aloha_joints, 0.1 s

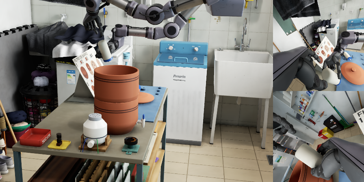R joints 34 -6 59 67 -69 23, 620 21 333, -27 96 -9, 92 23 -33, 43, tips 15 18 124, 23 76 126, 5 76 125, -12 43 56, -28 40 51. L joints 61 -10 53 31 -98 -28, 656 47 446, -30 -17 -94, -60 80 5, 41, tips 15 -8 125, 24 -84 126, 5 -43 74, -11 -40 66, -27 -38 60. Torso joints 743. Base. Camera 344 2094 754, 5 -96 -29, -100 -5 2
[1.058, -0.181, 0.927, 0.545, -1.712, -0.492, 0.43, 0.015, -0.008, 0.125, 0.024, -0.084, 0.126, 0.005, -0.043, 0.074, -0.011, -0.040, 0.066, -0.027, -0.038, 0.060, 0.602, -0.097, 1.035, 1.168, -1.204, 0.402, 0.44, 0.015, 0.018, 0.124, 0.023, 0.076, 0.126, 0.005, 0.076, 0.125, -0.012, 0.043, 0.056, -0.028, 0.040, 0.051, 0.743, 0.000, 0.000, 0.000]

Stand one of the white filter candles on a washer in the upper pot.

[1.018, -0.180, 0.948, 0.551, -1.695, -0.504, 0.43, 0.015, -0.008, 0.125, 0.024, -0.085, 0.126, 0.005, -0.044, 0.074, -0.011, -0.040, 0.066, -0.027, -0.038, 0.060, 0.600, -0.097, 1.038, 1.167, -1.204, 0.403, 0.29, 0.020, 0.056, 0.111, 0.021, 0.055, 0.120, 0.005, 0.056, 0.119, -0.012, 0.042, 0.056, -0.027, 0.040, 0.051, 0.743, 0.000, 0.000, 0.000]
